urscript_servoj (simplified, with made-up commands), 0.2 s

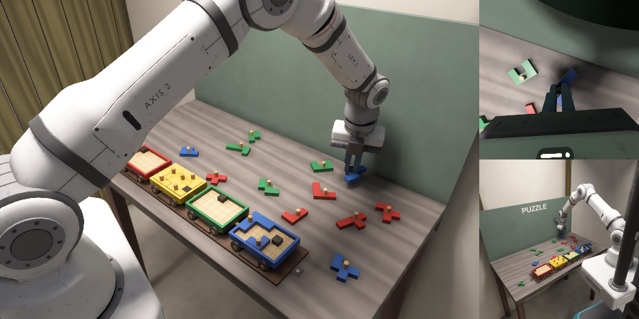R joints -4 55 79 6 40 -38, 721 58 44, 9 8 -99, 60 -80 -1, 8. Torso joints 434. Base. Camera 115 -399 589, 43 69 -58, 84 -55 -3
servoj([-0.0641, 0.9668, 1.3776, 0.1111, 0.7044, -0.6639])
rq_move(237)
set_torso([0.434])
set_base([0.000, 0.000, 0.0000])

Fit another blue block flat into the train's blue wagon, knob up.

servoj([-0.0614, 0.8293, 1.5362, 0.0925, 0.6735, -0.5090])
rq_move(255)
set_base([0.000, 0.000, 0.0001])
